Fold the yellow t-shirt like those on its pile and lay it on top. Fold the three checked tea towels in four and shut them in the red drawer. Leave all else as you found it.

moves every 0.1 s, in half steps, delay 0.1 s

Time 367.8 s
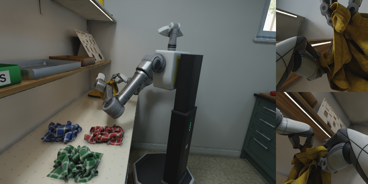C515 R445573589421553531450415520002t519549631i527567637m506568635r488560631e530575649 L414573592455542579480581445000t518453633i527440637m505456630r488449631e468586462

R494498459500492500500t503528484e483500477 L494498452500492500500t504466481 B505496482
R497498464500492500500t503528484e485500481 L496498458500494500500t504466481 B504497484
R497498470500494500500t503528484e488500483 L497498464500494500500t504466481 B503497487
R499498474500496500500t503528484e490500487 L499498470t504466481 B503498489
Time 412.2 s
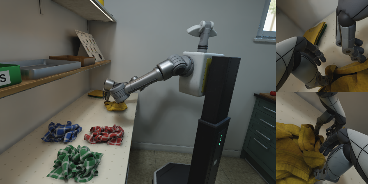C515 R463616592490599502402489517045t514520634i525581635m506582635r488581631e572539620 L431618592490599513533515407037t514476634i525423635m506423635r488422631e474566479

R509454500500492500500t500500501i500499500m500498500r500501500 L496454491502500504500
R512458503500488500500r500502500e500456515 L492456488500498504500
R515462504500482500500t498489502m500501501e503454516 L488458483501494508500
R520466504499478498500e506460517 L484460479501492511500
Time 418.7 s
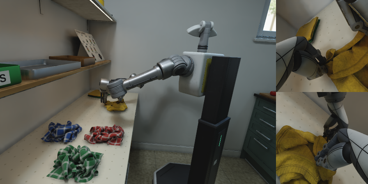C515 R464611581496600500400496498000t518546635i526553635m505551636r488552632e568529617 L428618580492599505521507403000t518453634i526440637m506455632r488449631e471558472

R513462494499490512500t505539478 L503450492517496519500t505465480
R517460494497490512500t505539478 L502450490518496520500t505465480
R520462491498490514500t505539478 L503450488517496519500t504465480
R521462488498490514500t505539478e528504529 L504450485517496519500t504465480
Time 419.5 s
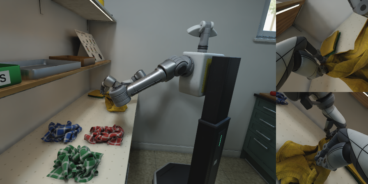C515 R470595576476597496404476484000t518546635i526553635m505551636r488552632e579530630 L428597576465589528521537409000t518453634i526439637m505457631r488449631e478565455

R528470480496492511500t505539478e524512518 L500462480514498516500t504465480
R523476483497494508500t505539478e517510512 L500472485512498512500t504465480
R518482487498494505500t505539478e513506509 L501480488509498509500t504465480
R512488492t505539478e506504504 L503488492t504465480
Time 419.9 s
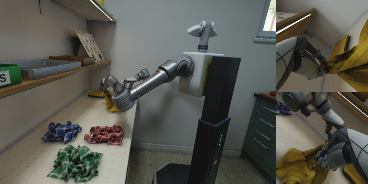C515 R476589572468595493408467479000t518546635i527553635m505551636r488552632e584533634 L427589572454581537517548414000t518453634i526439637m505457631r488449631e483570450

Rt505539478 L501492497502498504500t504465480
Rt505539478 Lt504465480
R503500501t505539478 Lt504465480
Rt505539478 Lt504465480
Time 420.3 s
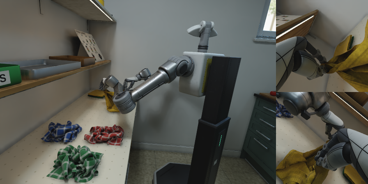C515 R477587571467594492409466477000t518546635i527553635m505551636r488552632e585533635 L427587571452579538516550415000t518453634i526439637m505457631r488449631e485572449

Rt505539478 Lt504465480
Rt505539478 Lt504465480
Rt505539478 Lt504465480
Rt505539478 Lt504465480
Rt505539478 Lt504465480
R504492494499500503500t505539478 L505492496501500502500t504465480
R504480485498498505500t505539478e497496499 L505480487504502505500t504465480
R504466476497496508500t505539478 L505466473509502509500t504465480
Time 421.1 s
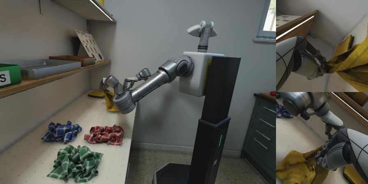C515 R477587571466594492409465477000t518546635i527553635m505551636r488552632e585533635 L427587571451578538516551415000t518453634i526439637m505457631r488449631e485572449

R505454467498496510500t505539478 L507454462511502515500t504465480
R508446459497494512500t505539478 L508448455513502518500t504465480
R507440453495492513500t505539478 L509442452515502519500t504465480
R507440453495492513500t505539478 L508442450517502519500t504465480
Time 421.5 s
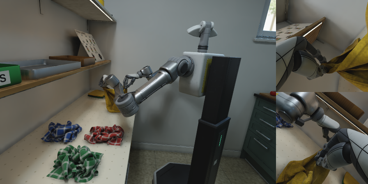C515 R477576563460591488413458474000t518546635i526553635m505551636r488552632e585533635 L427577562444569546508560420000t518453633i526439637m505457631r488449631e489572441

R507438453495494513500t505539478 L508442450515502519500t504465480
R508440450495494513500t505539478e486496489 L510442449516502521500t504465480
R508440450496492515500t505539478 L509442448516502521500t504465480
R509442452495492513500t505539478 L507442448515502519500t504465480
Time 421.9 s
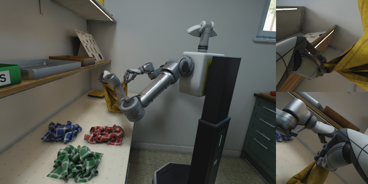C515 R478563552452586483419449472000t518547634i527554636m505551636r488552632e583532633 L429564552436554554497569428000t518452633i526439637m505457631r488449631e497574432

R509442452496494511500t505538479 L507442448515502519500t504465480
R507440448496494511500t505537479 L507442448514502516500t504465480
R509440448496494511500t505537479 L509440448509502511500t504465480
R511440447497496508500t505537479e476478482 L511440447507502510500t504465480
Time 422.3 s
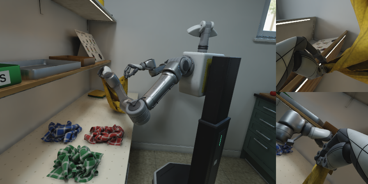C515 R479550541446581478425441470000t518548634i527554636m504551636r488552632e580531631 L429551541431541560488575435000t518452633i526439637m505457631r488449631e504575425

R512442449497496508500t505537479e472472478 L511442447507502510500t504465480
R512442449497498508500t505537479 L510442445506502508500t504465480
R511442447497496508500t505537479 L511442447506502508500t504465480
R511442447497496508500t505537479 L511442447506502508500t504465480
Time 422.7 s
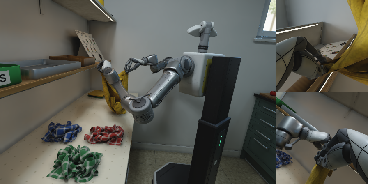C515 R480538529442577475429437469000t518548634i527554636m504551636r488552632e574526626 L431538529430534563481577439000t518452633i526439637m505457631r488449631e508568415

R513442446497496508500t505537479 L511444447506502508500t504465480
R514442448497498508500t505537479 L511444447506502508500t504465480
R514442448497498508500t505537479e475472470 L511442447507502510500t504466480
R512442449497496508500t505537479 L511440447506502508500t504466480
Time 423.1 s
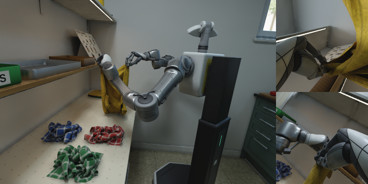C515 R482526518438574472433432469000t518548634i527554636m504551636r488552632e569522620 L433526517429527566476578442000t518452633i526439637m505457631r488449631e513560407

R512440449497498508500t505537479 L512442449505502506500t504466480
R512442449496498506500t505537479 L510442449504502505500t504466481
R513440450496500506500t505537479 L510440449503502503500t504466481
R513442452496500506500t505537479e478466462 L509442452t504466481e508474483
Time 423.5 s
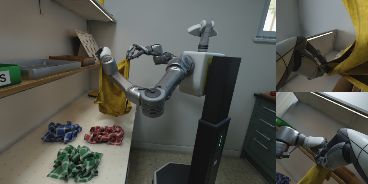C515 R484513506436570469437429469000t518548634i527554636m504551636r488552632e563515613 L435513506430522568472579445000t518452633i526439637m505457631r488449631e518552400

R513448457496500506500t505537479e482466464 L510446458502500504500t504466481e514468478
R511458466498500505500t505537479 L509458467503500503500t504466481
R509468476498500505500t505537479 L509468476t504466481
R507480486t505537479 L505480487t504466481
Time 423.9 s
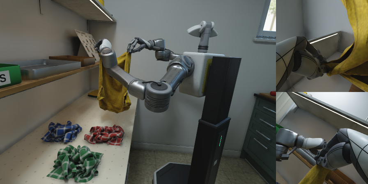C515 R485503498433567468439426471000t518548634i527554636m504551636r488552632e559508606 L436503497430520568470579447000t518452633i526439637m505457631r488449631e521543395

Rt505537479 L502490495t504466481
Rt505537479 Lt504466481
Rt505537479 L504498500t504466481
Rt505537479 Lt504466481
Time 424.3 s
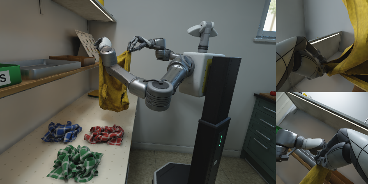C515 R485501497433567468440425471000t518548634i527554636m504551636r488552632e559507604 L436502496430520568470579447000t518452633i526439637m505457631r488449631e522542394

Rt505537479 Lt504466481
Rt505537479 Lt504466481
Rt505537479 Lt504466481
R504500498t505537479 L502500499t504466481
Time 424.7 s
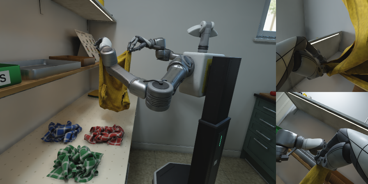C515 R486501497433566468440425471000t518548634i527554636m504551636r488552632e559507604 L436502496430520568470579447000t518452633i526439637m505457631r488449631e522542394

R501510493502500499500t505537479 L499512494t504466481
R499524489501502497500t505537479 L495526489t504466481
R498540486503502497500t505537479 L491540484t504466481
R497550484502502495500t505537479e493498485 L488548483500502500500t504466481
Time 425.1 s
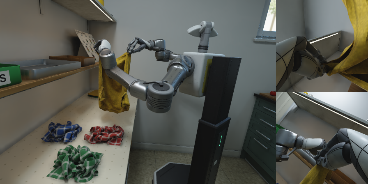C515 R485505495433568469439426471000t518548634i527554636m504551636r488552632e558508603 L435506495430519568470579447000t518452633i526439637m505457631r488449631e523544394

R496556486504504494500t505537479e494486487 L488554488t504466481
R499554492504504494500t505537479e496480486 L489556494t504466481
R499554498504502494500t505537479e498486496 L491556500t504466481
R499550507502502495500t505537479e499504498 L494552507497498497500t504466481
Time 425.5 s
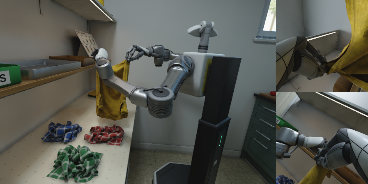C515 R484518493436571472435430471000t518548634i527554636m504551636r488552632e557507600 L432519492430519569470579447000t518452633i526439637m505457631r488449631e525550395

R499550518502502495500t505537479e502518510 L499548518496496495500t504466481
R499550527502500495500t505537479e507524515 L499546527498498495500t504466481
R499544536502500495500t505537479 L499542536498498495500t504466481
R499544542502502495500t505537479 L499542542496498495500t504466481
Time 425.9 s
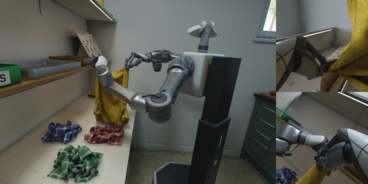C515 R483529497438574474432433470000t518548634i527554636m504551636r488552632e558510603 L430530497430523567473579445000t518452633i526439637m505457631r488449631e525556398

R500542548502502495500t505537479 L501542550496498495500t504466481
R501544555502502495500t505537479 L503542554496498495500t504466481
R502542558502500495500t505537479e525520541 L502540556498498495500t504466481
R501540559502500495500t505537479e524514538 L501540559498496495500t504466481
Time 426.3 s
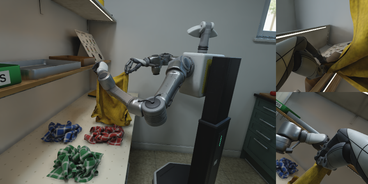C515 R482539508441577475429436470000t518548634i527554636m504551636r488552632e562516610 L430540508429527566477579443000t518452633i526439637m505457631r488449631e521563403

R500540562502502495500t505537479 L502540563496496495500t504466481
R500542562503502497500t505536479 L501540561496498495500t504466481
R501540561503502497500t505536479 L501538559t504466481
R501542559502502495500t505536480 L501540559498498495500t504466481
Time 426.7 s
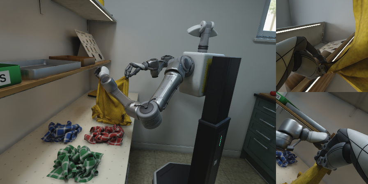C515 R481549522443579477427439470000t518549634i527554636m504551636r488552632e568521619 L429549521429531563481578441000t518452633i526439637m505457631r488449631e517572412

R499540555502502495500t505536480 L499540555495498494500t504466481
R497540552503502492500t505536480 L499540551494498492500t504466481
R497542547503504492500t505536480 L498538549493496490500t504466481
R495542546503504492500t505536480 L497538547492496488500t504466481
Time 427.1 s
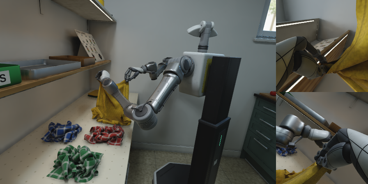C515 R481558534447582479423443470000t518549634i527554636m504551636r488552632e574526626 L428559534430536561486577438000t518452633i526439637m505457631r488449631e513579421

R496540548504506489500t505536480 L496538548490496487500t504466481
R498536543504506489500t505536480 L496534544490496487500t504466481
R499520527t505536480 L501518526494498492500t504466481
Rt505536480 Lt504466481
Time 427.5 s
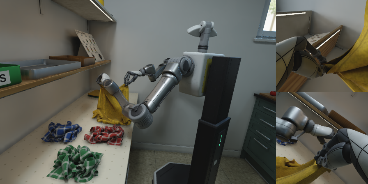C515 R479567544452586483419449472000t518549634i527554636m504551636r488552632e577527629 L426568543432547556495574433000t518452633i526439637m505457631r488449631e508582428

Rt505536480 Lt504466481
Rt505536480 Lt504466481
Rt505536480 Lt504466481
Rt505536480 Lt504466481
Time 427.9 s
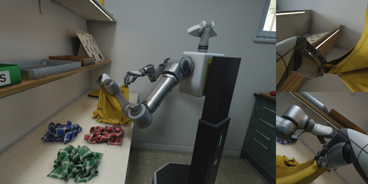C515 R479567544452586483419449472000t518549634i527555636m504551636r488552632e578527630 L427568543432547556495573432000t518452633i526439637m505457631r488449631e507582429

R501504506t505536480 L501504506499500498500t504466481
R498520525502502495500t505536480 L498518525495498494500t504466481
R497534541502504490500t505536480 L496532544492496488500t504466481
R494540549502506490500t505536480 L493538552492496486500t504466481
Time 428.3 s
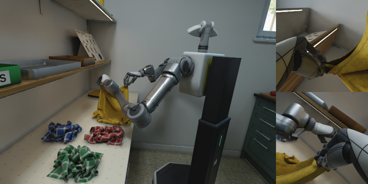C515 R479570547454587484417451472000t518549634i527555636m504552636r488552632e578528630 L426571547433551554498572431000t518452633i526439637m505457631r488449631e506582431

R493542552502506490500t505536480 L495538551492496486500t504466481
R493540547505506491500t505536480 L496536550492496486500t504466481
R495540546505506491500t505536480e501494502 L496536548490496487500t504466481
R495540546504506489500t505536480 L494538549490496487500t504466481
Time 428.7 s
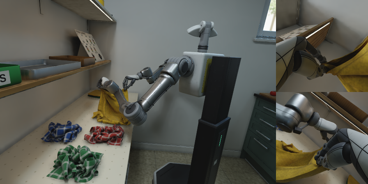C515 R477580558460591488413458475000t518549634i527555636m504552636r488552632e581528632 L424580558437561549508567426000t518452633i526439637m505457631r488449631e501584440

R494540549504506489500t505536480 L492538550492496486500t504466481i493528487
R492540550504506489500t505536480 L492538550491496484500t504466481
R492542550502506490500t505536480 L494538549488496483500t504466481
R493540547502506490500t505536480 L494538549487498482500t504467481
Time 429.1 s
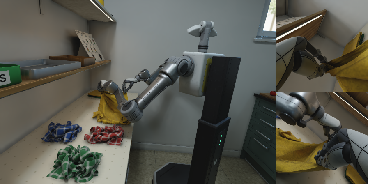C515 R475590569467594492409466478000t518549634i527555636m504552636r488552632e581527633 L422590569443571542517560422000t518451633i528439637m505458630r488449631e495585451

R493540547504506489500t505536480 L492536550486498480500t504467481m500502499
R492540545503506488500t505536479 L492536550484498479500t504467481
R493540547501508488500t505536479 L492538550484498479500t504467481
R493540547502508490500t505536480e483494486 L489536549486498478500t504467481
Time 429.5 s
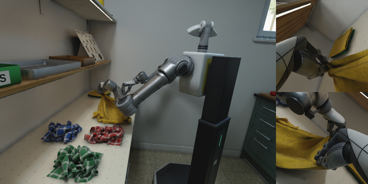C515 R473599579475597495405474481000t518549634i527555636m504551636r488552632e580527632 L420600580455583533527548416000t518450633i528439637m506458630r488449631e488581462

R493542547502508490500t505536480e482492484 L492536550486500480500t504468481
R491540548504506489500t505536480e481496482 L492536550486500480500t504468481
R491540548503506488500t505536480e477496478 L489538549486498478500t504467481
R491540548503508488500t505536479e475496474 L489538549484498479500t504468481
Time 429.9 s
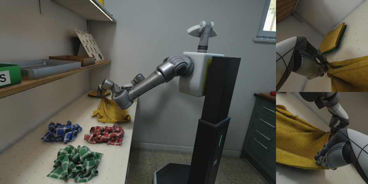C515 R470609590483598497403482486000t518549634i527555636m504551636r488552632e577526629 L418610590469592523534534412000t519450633i528439637m506458630r488449631e481576475

R492540545502508490500t505536479e474500472 L489536549485498481500t504468481
R491536539503506492500t505536480 L491532544488498483500t504468481
R494528536503504492500t505536480 L492526536491498484500t504468481
R498520525502504495500t505536480 L496518526492500488500t504468481
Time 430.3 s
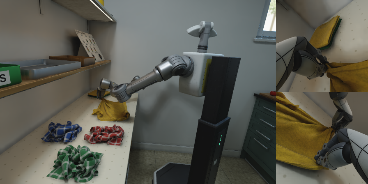C515 R468618600490600499401490490000t518549634i527555636m504551636r488552632e573525624 L415619600482598513539519410000t519450633i528439637m506458630r488449631e477570492

R499512516503504497500t505535479 L499510516495500494500t504468481
Rt505535479 Lt504468481
Rt505535479 L503498501t504468481
Rt505536480 Lt504468481
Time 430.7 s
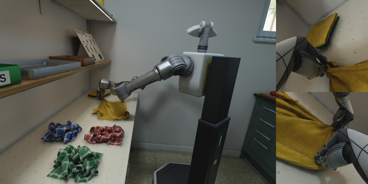C515 R467621603493600500401493492000t518549634i527555636m504551636r488552632e570525621 L415621603487599510540514409000t519450633i528439637m506458630r488449631e476568499

Rt505536480 Lt504468481
Rt505536480 Lt504468481
Rt505536480 L503498501t503470483i492525488m500500499r500499500
Rt505536480 L503502501t500488493i495512494m501490503r500491501
Rt505536480 L503504501t497514501i497494498m502475506r500478502
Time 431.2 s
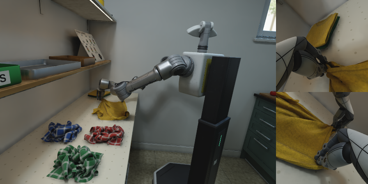C515 R467621603493600500401493492000t518549634i527555636m504551636r488552632e570525621 L414621603487599510540514409000t519450633i528439637m506458630r488448631e476568500

Rt505535479 L504502498t496524502i498485499m501468506r500477500
Rt505535479 Lt495529502i497485498
Rt505535479 Lt497519501i499489500m499484501
Rt505535480 Lt499506500i499497500m499494500
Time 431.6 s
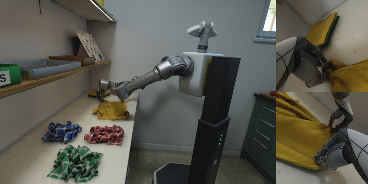C515 R467621603493600500401493492000t518549634i527555636m504551636r488552632e570525621 L414622603487599510540514409032t515474634i525424635m507427636r488424631e477568500

R504498500t505535480 Lt500499500
Rt505536480 Li500501500
Rt505536480 Lm500501500
Rt505536480
Rt505536480
Rt505535480
